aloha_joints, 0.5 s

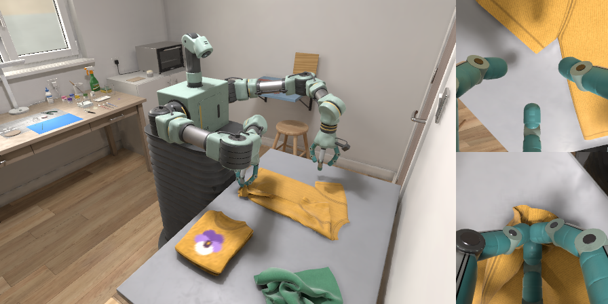R joints 92 13 -99 126 -131 129 143, 325 -94 826, 0 -38 -92, -26 89 -37, 0, tips 0 -8 144, 7 1 142, -7 5 143. L joints 100 26 -100 83 -112 103 -60, 563 139 880, -1 -1 -100, 13 -99 0, 53, tips 0 36 145, 29 -17 146, -30 -17 145. Torso joints 256. Base. Camera 789 -846 1483, -50 71 -50, 82 57 -2
[1.744, 0.457, -1.743, 1.441, -1.963, 1.806, -1.039, 0.37, 0.000, 0.036, 0.145, 0.029, -0.017, 0.146, -0.030, -0.017, 0.145, 1.600, 0.224, -1.729, 2.205, -2.292, 2.246, 2.497, 0.00, 0.000, -0.008, 0.144, 0.007, 0.001, 0.142, -0.007, 0.005, 0.143, 0.256, 0.000, 0.000, 0.000]

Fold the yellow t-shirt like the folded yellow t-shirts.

[1.704, 0.307, -1.795, 0.967, -1.929, 1.798, -1.306, 0.25, 0.000, 0.028, 0.146, 0.022, -0.013, 0.145, -0.022, -0.013, 0.145, 1.603, 0.045, -1.828, 2.070, -2.279, 2.317, 2.497, 0.10, 0.000, 0.010, 0.132, -0.016, -0.009, 0.125, 0.016, -0.009, 0.125, 0.256, 0.000, 0.000, 0.000]
